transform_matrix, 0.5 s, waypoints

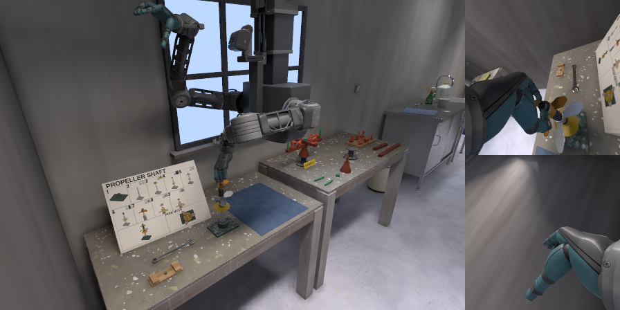R 566 4 935, 70 42 -58, 56 18 81, 96, tips 15 -12 123, 21 106 124, 4 106 125, -13 107 122. L 318 -17 279, 0 -1 -100, -83 -56 1, 13, tips 18 -27 106, 17 -67 108, 6 -44 74, -10 -41 66. Base. Camera 920 897 851, -55 -75 -37, -80 60 -3
right matrix: -0.441 0.556 0.705 0.566 0.892 0.180 0.415 0.004 0.104 0.811 -0.575 0.935; gripper: 0.096; thumb: 0.015 -0.012 0.123; index: 0.021 0.106 0.124; middle: 0.004 0.106 0.125; ring: -0.013 0.107 0.122
left matrix: 0.558 -0.830 -0.004 0.318 -0.830 -0.558 -0.008 -0.017 0.005 0.008 -1.000 0.279; gripper: 0.013; thumb: 0.018 -0.027 0.106; index: 0.017 -0.067 0.108; middle: 0.006 -0.044 0.074; ring: -0.010 -0.041 0.066
base: 0.000 0.000 0.000

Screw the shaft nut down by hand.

right matrix: -0.441 0.556 0.705 0.566 0.892 0.180 0.415 0.004 0.104 0.812 -0.575 0.936
left matrix: 0.575 -0.818 0.000 0.319 -0.818 -0.575 -0.007 -0.017 0.006 0.005 -1.000 0.277; gripper: 0.006; thumb: 0.018 -0.032 0.106; index: 0.019 -0.062 0.108
